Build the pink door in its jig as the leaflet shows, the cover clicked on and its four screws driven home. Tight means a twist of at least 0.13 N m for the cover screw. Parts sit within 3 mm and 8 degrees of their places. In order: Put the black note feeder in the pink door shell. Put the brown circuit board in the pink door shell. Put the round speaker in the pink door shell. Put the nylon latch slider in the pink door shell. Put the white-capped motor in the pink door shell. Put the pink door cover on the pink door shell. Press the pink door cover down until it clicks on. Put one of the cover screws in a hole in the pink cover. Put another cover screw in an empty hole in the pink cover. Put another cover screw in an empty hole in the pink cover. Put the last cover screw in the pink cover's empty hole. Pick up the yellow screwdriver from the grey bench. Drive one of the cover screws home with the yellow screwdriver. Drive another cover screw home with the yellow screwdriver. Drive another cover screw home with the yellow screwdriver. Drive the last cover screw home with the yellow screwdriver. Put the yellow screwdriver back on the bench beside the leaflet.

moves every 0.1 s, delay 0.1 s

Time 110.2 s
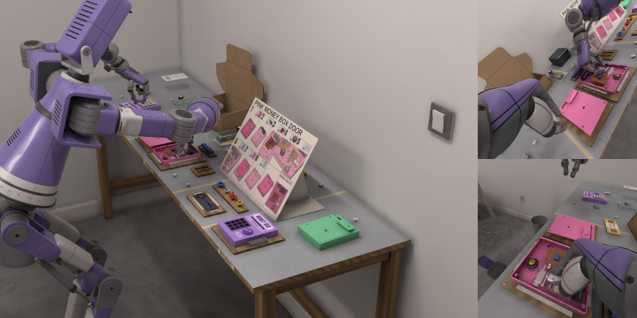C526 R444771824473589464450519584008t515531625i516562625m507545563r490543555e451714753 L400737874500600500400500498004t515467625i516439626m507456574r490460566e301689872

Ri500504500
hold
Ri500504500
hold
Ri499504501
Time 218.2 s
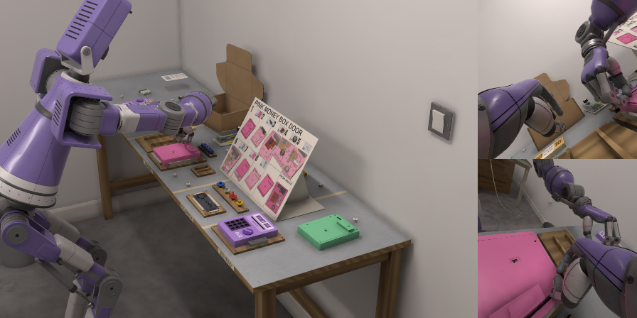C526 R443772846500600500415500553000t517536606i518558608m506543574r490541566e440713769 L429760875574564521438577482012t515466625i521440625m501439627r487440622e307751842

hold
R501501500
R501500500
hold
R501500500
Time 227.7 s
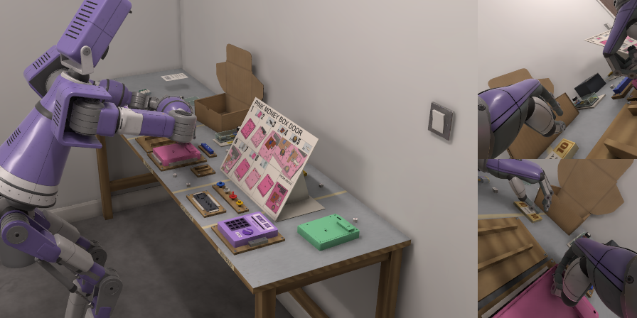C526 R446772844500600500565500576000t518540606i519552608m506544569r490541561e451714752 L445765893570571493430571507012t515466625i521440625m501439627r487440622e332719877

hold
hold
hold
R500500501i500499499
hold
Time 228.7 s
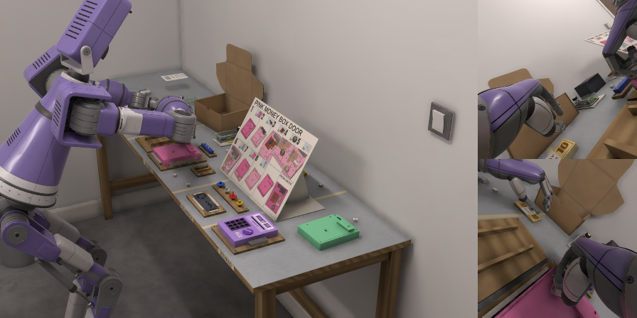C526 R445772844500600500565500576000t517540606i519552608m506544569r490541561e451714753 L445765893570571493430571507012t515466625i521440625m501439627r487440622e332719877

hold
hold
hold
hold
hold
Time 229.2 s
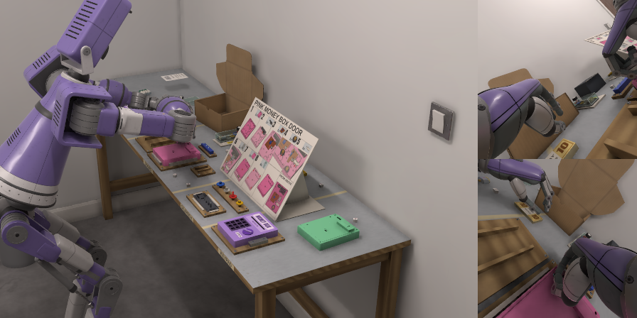C526 R445772844500600500565500576000t517540606i519552608m506544569r490541561e451714753 L445765893570571493430571507012t515466625i521440625m501439627r487440622e332719877

hold
hold
hold
hold
hold
hold
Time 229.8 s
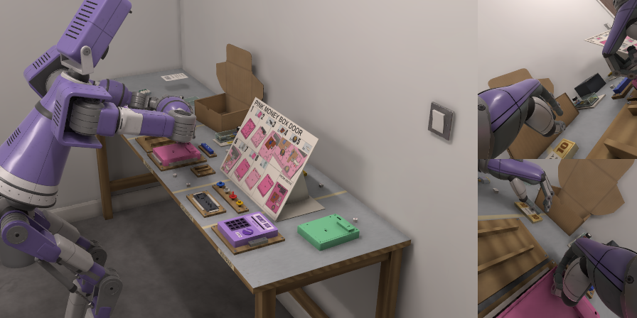C526 R445772844500600500565500576000t517540606i519552608m506544569r490541561e451714753 L445765893570571493430571507012t515466625i521440625m501439627r487440622e332719877

hold
hold
hold
hold
hold
hold
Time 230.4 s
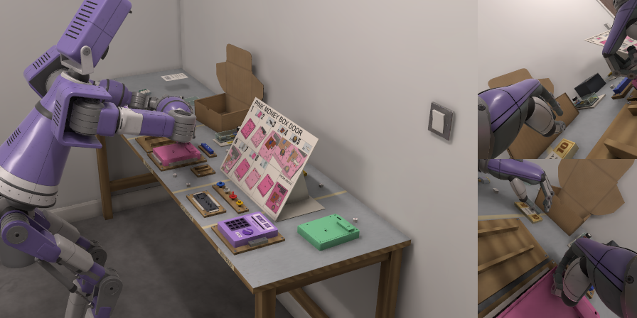C526 R445772844500600500565500576000t517540606i519552608m506544569r490541561e451714753 L445765893570571493430571507012t515466625i521440625m501439627r487440622e332719877

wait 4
R500496499t500501499i500499499 L512497496500499500500
R501493499500498500500t500498500i500503500m500500502r500500502 L524494492500497500500
R501493500500493500500t500495500i499506500r500500504 L536491487500495500500
R500497500500487500500t500495500i499507500m500500502r500500504 L540490487500494500500
R500498501500480500500m500500502e507492492 L536490488500496500500
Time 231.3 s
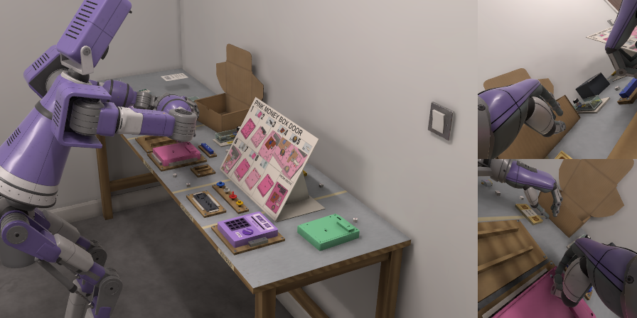C526 R445769844500600500560500580000t517537606i519556608m506544571r490541564e452712751 L456762889571571496429571504012t515466625i521440625m501439627r487440622e340722876

R500498501500474500500m500500502 L525493491500497500500
R500498502500472500500m500500502 L512496496
R499498502500471500500 L504498499
R500498502500470500500m500500501
R500498501500470500500
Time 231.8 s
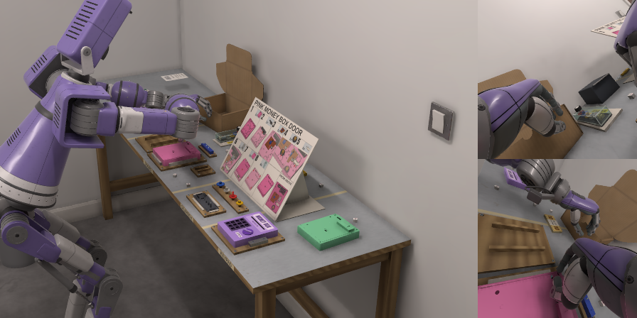C526 R445769845500600500516500599002t517534606i518560608m506543574r490541566e455708748 L465760886571571499429571501012t515466625i521440625m501439627r487440622e345724876

R500498501500470500500
R500498502500470500500t500501500
R499498502500470500500
R499498502500470500500
R499498502500470500500
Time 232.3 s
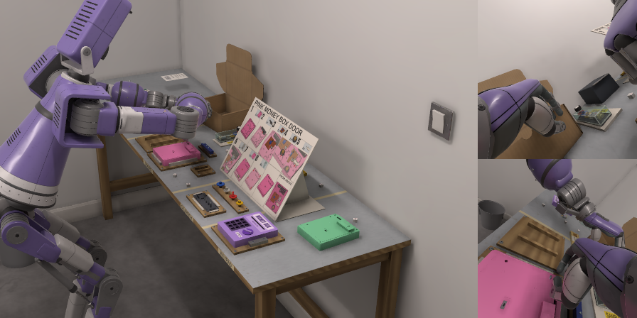C526 R445768846500600500468500595002t517535606i518560608m506543574r490541566e453710751 L465760886571571499429571501012t515466625i521440625m501439627r487440622e345724876

R499499501500470500500
R500498502500471500500
R500499502500474500500
R499499501500479500500
R499499500500486500500
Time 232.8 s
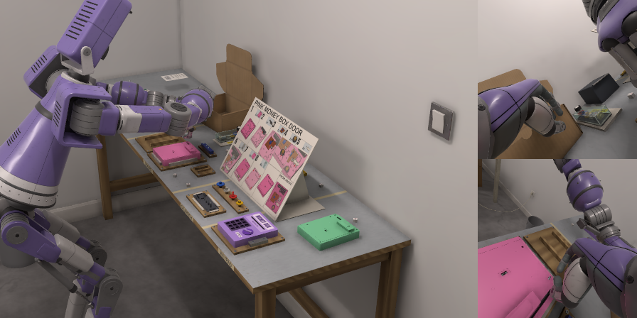C526 R445767847499600500422499563001t517535606i518560608m506543574r490541566e443711766 L465760886571571499429571501012t515466625i521440625m501439627r487440622e345724876

R500499500500493499500
hold
R501500500
R501500500500500500500
hold
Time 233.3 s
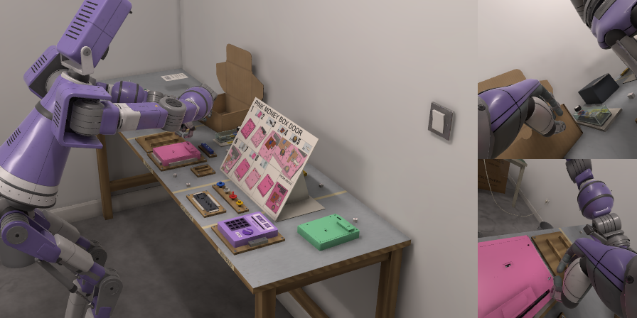C526 R445766847500600500417500555001t517535606i518560608m506543574r490541566e441710769 L465760886571571499429571501012t515466625i521440625m501439627r487440622e345724876

hold
R500500501498503497500 L489501498500495501500
R500501501495507495500 L476502497499491502500
R499501501494510493500e505492497 L465504496499488503500
R499501501493512493500 L461504496499486503500
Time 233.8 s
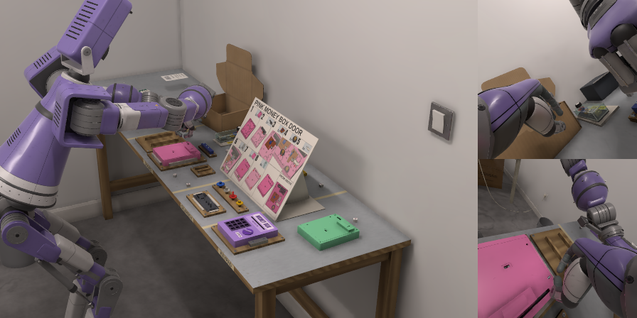C526 R445767847504600495421506561001t517535606i518560608m506543574r490541566e442709769 L459761886569572504428569494012t515466625i521440625m501439627r487440622e338727874

R499501502492513492500 L457506492499483504500e456531471
R499501503492513491500 L453508488499480504500e456533463
R499500503492512491500 L450510481498478504500e458536453
R500500501494510493500 L453512475498478504500
R500501500497506496500 L457515469498478505500
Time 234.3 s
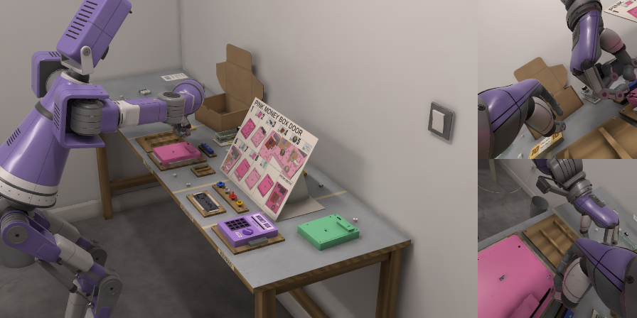C526 R445767848516596479439527574001t517535606i518560608m506543574r490541566e442704770 L434765879559577524429563468012t515466625i521440625m501439627r487440622e316742858

L463515467499480505500
L471513471499483504500
R500500501500500500500 L479510477499487503500
L488506486499493502500
L496503494500497501500
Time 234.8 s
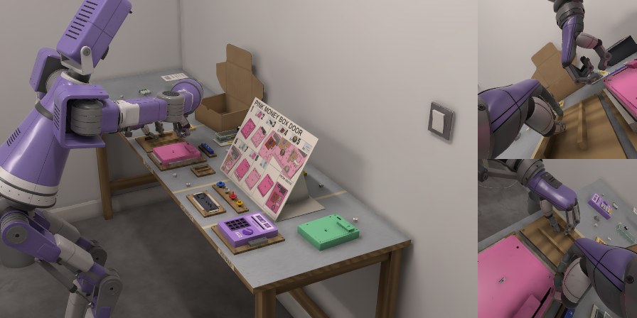C526 R445767848518596477442529576001t517535606i518560608m506543574r490541566e441704771 L417771865543582538438557446012t515466625i521440625m501439627r487440622e306758825

R500500500
hold
hold
hold
R500501499502500502500
R500502498504500503500
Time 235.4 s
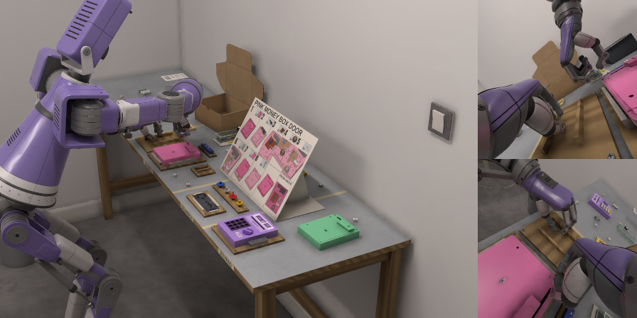C526 R445767848518596477442529576001t517535606i518560608m506543574r490541566e442704770 L417772865543582538438557446012t515466625i521440625m501439627r487440622e307758824

R500502498505500504500
R500502498505500504500
R499503498505500505500
R499503498506499505500
R500502499506499504500
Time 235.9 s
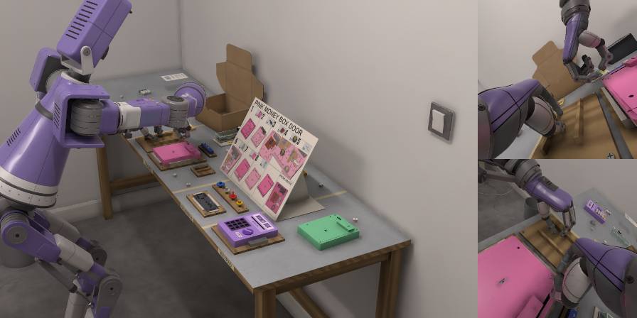C526 R444768847510599486440517578001t517535606i518560608m506543574r490541566e446708764 L417772865543582538438557446012t515466625i521440625m501439627r487440622e307758824

R500502499505500504500
R500503498505500504500
R500503498505500504500
R500503498505499504500
R499503499505499504500
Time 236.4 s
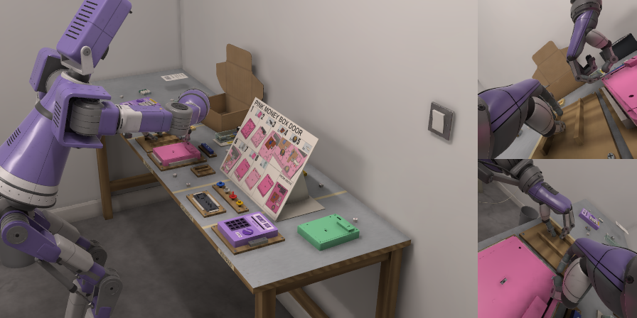C526 R444770846504600495439506579001t517535606i518560608m506543574r490541566e448711760 L417772865543582538438557446012t515466625i521440625m501439627r487440622e307758824

R500506499
R500506499
R500504500
hold
hold
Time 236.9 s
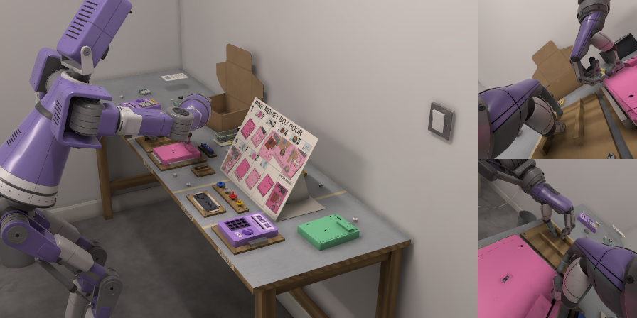C526 R444772846500600500438500578001t517535606i518560608m506543574r490541566e448714758 L417772865543582538438557446012t515466625i521440625m501439627r487440622e307758824

hold
R500501500
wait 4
R500501500
hold
hold
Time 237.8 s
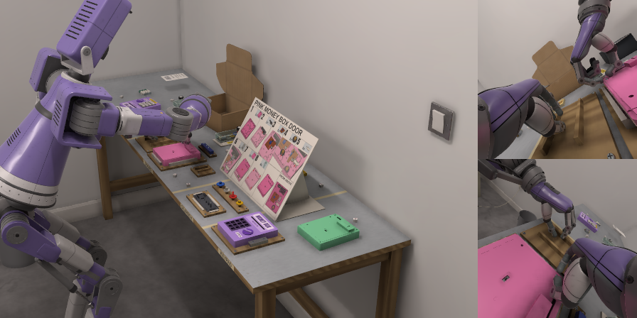C526 R444772846500600500438501578001t517535606i518560608m506543574r490541566e448714758 L417772865543582538438557446012t515466625i521440625m501439627r487440622e307758824

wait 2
Rt500504500i500496500
hold
Ri500496500
Ri500501500
R500500500t500502500i500501500
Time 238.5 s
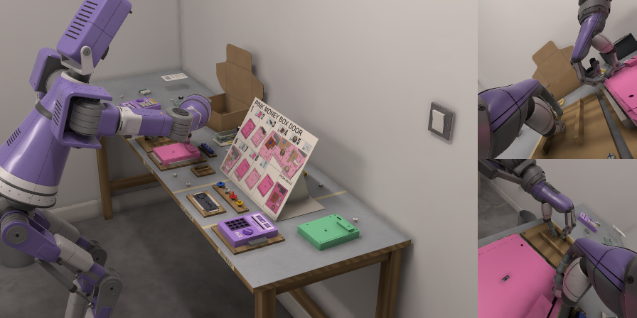C526 R444772846500600500438501578000t517539606i518557608m506543574r490541566e448714758 L417772865543582538438557446012t515466625i521440625m501439627r487440622e307758824

Rt500503500
Rt500504500
Rt500500499i500498499m500500499
Rm500500497r500500498
Rt500500499i500497499r500500497
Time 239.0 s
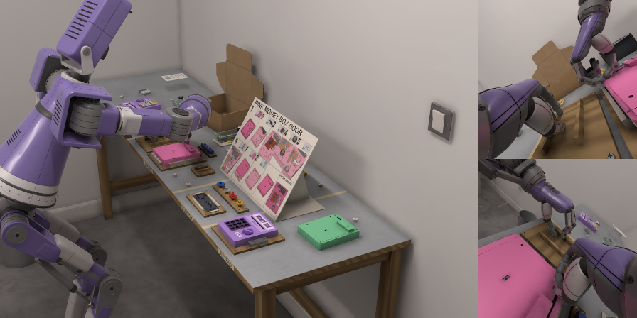C526 R444772846500600500438501578000t517541606i518557608m506544573r490541565e448714758 L417772865543582538438557446012t515466625i521440625m501439627r487440622e307758824

Rm500500497r500500497
Rm500500498r500500498
hold
Rm500500499
hold
Rr500500499
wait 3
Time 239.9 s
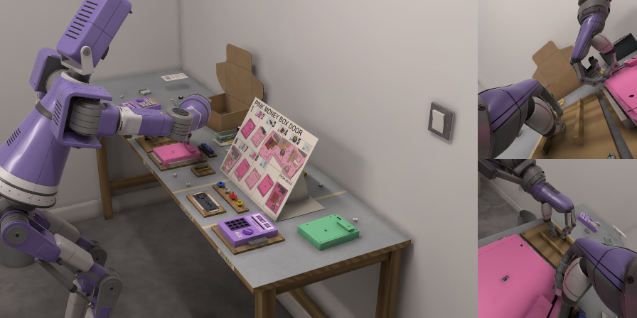C526 R444772846500600500438501578000t517541606i518556608m507544569r490541561e448714758 L417772865543582538438557446012t515466625i521440625m501439627r487440622e307758824

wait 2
Rt500498500i500500499m500500501r500500501
Rt500496501i500502500m500500502r500500504
Rt500494501i500503500m500499504r500500505
hold
Rm500500502
Rm500501501
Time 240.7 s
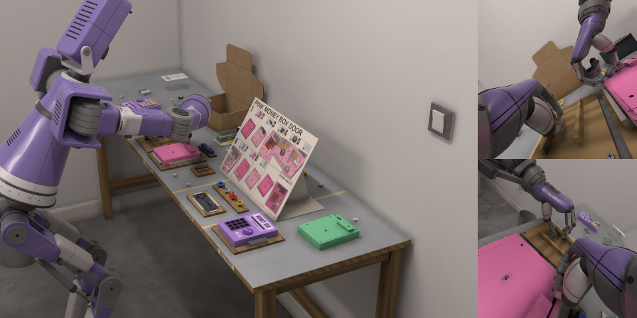C526 R444772846500600500438501578001t517535606i519559608m507543574r490541566e448714758 L417772865543582538438557446012t515466625i521440625m501439627r487440622e307758824

hold
hold
hold
R500499500
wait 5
R500500500500496500500
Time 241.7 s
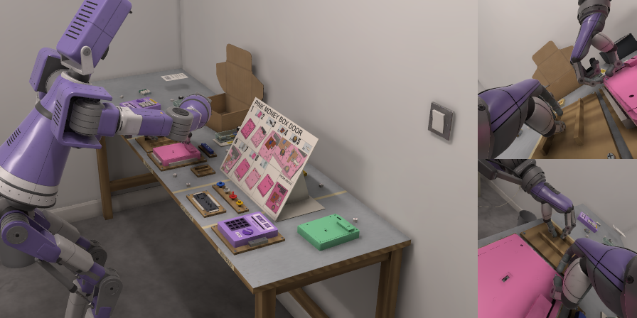C526 R444772846500600500438501578002t517535606i518560608m507544574r490541566e448714758 L417772865543582538438557446012t515466625i521440625m501439627r487440622e307758824

R500499500500492500500
R499499500500488500500
R499500500500485500500
R499500500500483500500
R499500501500484500500
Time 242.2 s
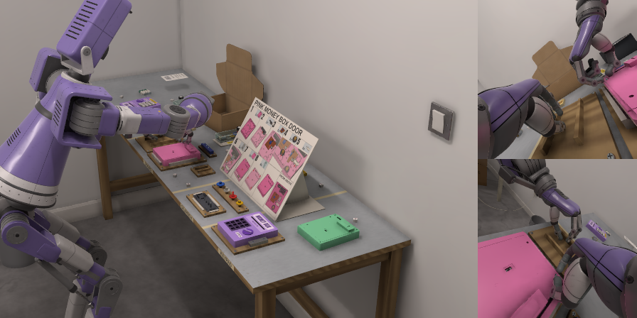C526 R444772846500600500422500562002t517535606i518560608m507544574r490541566e443714765 L417772865543582538438557446012t515466625i521440625m501439627r487440622e307758824

R499500501500489500500
R499500500500493500500
hold
hold
hold
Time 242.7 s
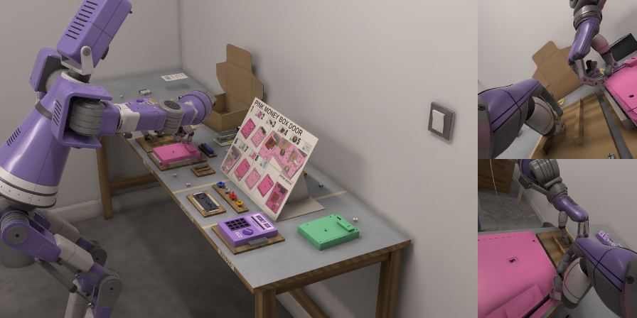C526 R443772846500600500415500553002t517535606i518560608m507544574r490541566e439712770 L417772865543582538438557446012t515466625i521440625m501439627r487440622e307758824

hold
R500501500
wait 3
Rt500505500i500496500
hold
Ri500495500
Ri500495500
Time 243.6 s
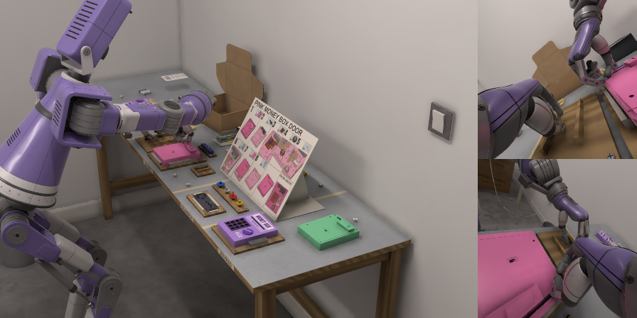C526 R443772846500600500415500553000t517539607i518556608m507544574r490541566e439712770 L417772865543582538438557446012t515466625i521440625m501439627r487440622e307758824

Rt500502500
Rt500503500i500499500
Rt500500499i500499499r500500499
Ri501498498m500500498r500500498
Rt501501499i501496498m500500497r500500497
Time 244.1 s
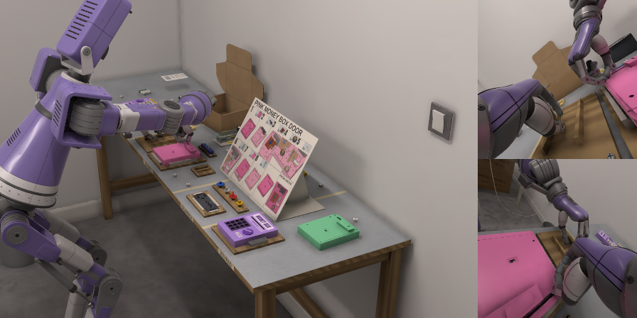C526 R443772846500600500415500553000t517540606i519554608m507544574r490541566e439712770 L417772865543582538438557446012t515466625i521440625m501439627r487440622e307758824

Rm500500497r500500497
Rm500500497
Rt500502499r500500498
R501500500
R500499500
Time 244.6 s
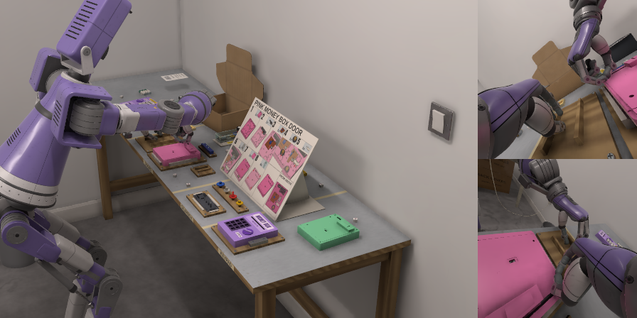C526 R443772846500600500415500553000t518540606i519553608m507544570r490541562e439712770 L417772865543582538438557446012t515466625i521440625m501439627r487440622e307758824

hold
R500498500
R500497500
R500497500
R500497500
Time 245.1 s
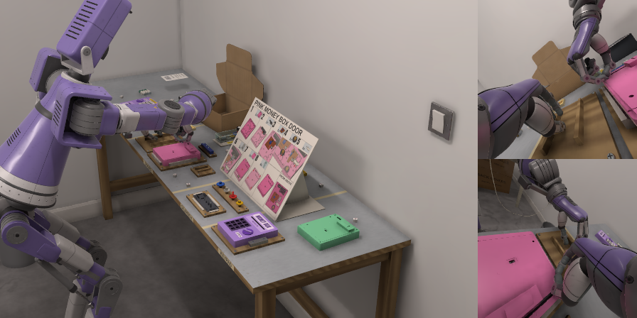C526 R443771846500600500415500553000t517540606i519553608m507544569r490541561e440712770 L417772865543582538438557446012t515466625i521440625m501439627r487440622e307758824

hold
R500498501
hold
hold
hold
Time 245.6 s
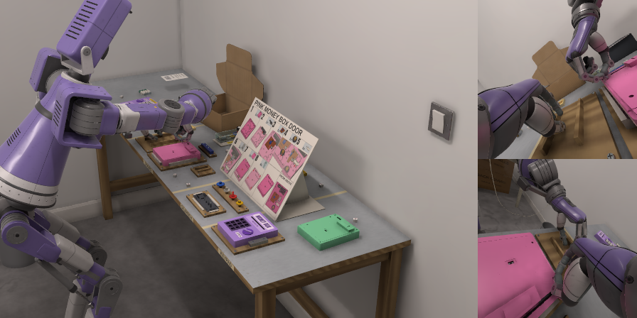C526 R443770847500600500415500553000t517540606i519553608m507544569r490541561e440712770 L417772865543582538438557446012t515466625i521440625m501439627r487440622e307758824

R501495499500501501500 L506496503501502498500
R503490498501503501500e510495490 L514490508502504496500
R509491497504510502500e519499477 L522484513503506495500
R516496494507516504500 L527480516504508494500
R520500492509520505500 L528479516505509494500
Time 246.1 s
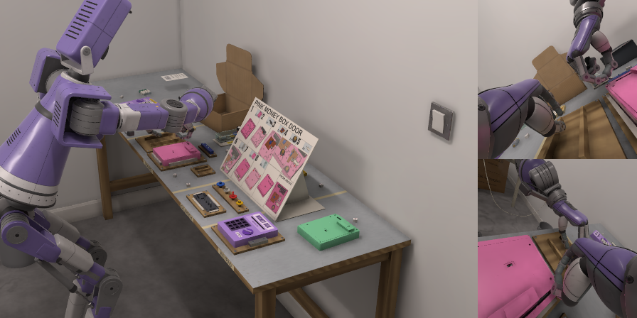C526 R445767846499600502419498558000t517540606i519553608m507544569r490541561e444711765 L422768868548579538439561450012t515466625i521440625m501439627r487440622e310758830

R522500491510523505500 L526480515505508494500e516494528
R522500491511524505500 L521484512504506495500e513495521
R522499491511524506500 L514489508502504496500e509496513
R522500491511524506500 L507494504
R522500491511524505500
